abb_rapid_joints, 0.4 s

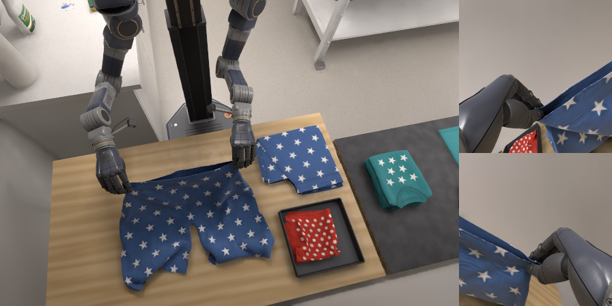R joints 73 31 -62 103 47 -41 -15, 583 -300 1024, 62 11 -77, 76 13 63, 0, tips 16 38 125, 22 52 126, 4 48 125, -13 47 122, -28 49 109. L joints -60 18 51 107 0 -38 -14, 582 57 1024, 67 -15 -72, -70 16 -69, 0, tips 15 -42 124, 22 -51 126, 4 -47 125, -13 -47 122, -28 -49 110. Torso joints 608. Base. Camera 885 -49 1852, -39 10 -92, 22 97 1
T_ROB_R: MoveAbsJ [73.5,31.0,-61.7,103.4,47.0,-40.9,-15.3], vmax, fine, tool0;
T_ROB_R: g_MoveTo 0.0;
T_ROB_R: Set_thumb [16.2,37.7,124.6];
T_ROB_R: Set_index [22.0,51.7,126.1];
T_ROB_R: Set_middle [3.6,47.6,125.3];
T_ROB_R: Set_ring [-12.8,46.6,121.8];
T_ROB_R: Set_little [-27.9,49.2,109.3];
T_ROB_L: MoveAbsJ [-60.3,18.0,51.1,106.9,-0.2,-37.8,-14.0], vmax, fine, tool0;
T_ROB_L: g_MoveTo 0.0;
T_ROB_L: Set_thumb [15.4,-41.8,124.2];
T_ROB_L: Set_index [21.6,-51.4,126.0];
T_ROB_L: Set_middle [3.9,-47.0,125.4];
T_ROB_L: Set_ring [-12.9,-47.3,121.5];
T_ROB_L: Set_little [-28.0,-49.1,109.6];
Set_torso [608.5];
Set_base [0.0,0.0,0.0];

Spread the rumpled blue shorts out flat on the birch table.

T_ROB_R: MoveAbsJ [74.6,30.4,-62.1,104.3,47.1,-41.6,-16.0], vmax, fine, tool0;
T_ROB_R: g_MoveTo 0.2;
T_ROB_R: Set_thumb [21.1,79.5,100.4];
T_ROB_R: Set_index [17.8,24.8,112.8];
T_ROB_R: Set_middle [5.5,36.9,118.9];
T_ROB_R: Set_ring [-12.8,46.5,121.8];
T_ROB_R: Set_little [-27.7,49.5,109.3];
T_ROB_L: MoveAbsJ [-61.9,16.6,51.6,107.7,-1.1,-37.4,-12.2], vmax, fine, tool0;
T_ROB_L: g_MoveTo 0.6;
T_ROB_L: Set_thumb [21.4,-81.4,99.6];
T_ROB_L: Set_index [18.2,-25.9,112.9];
T_ROB_L: Set_middle [4.9,-35.1,118.4];
T_ROB_L: Set_ring [-12.8,-48.0,121.4];
T_ROB_L: Set_little [-27.1,-49.9,109.5];
Set_base [0.2,-0.1,0.0];
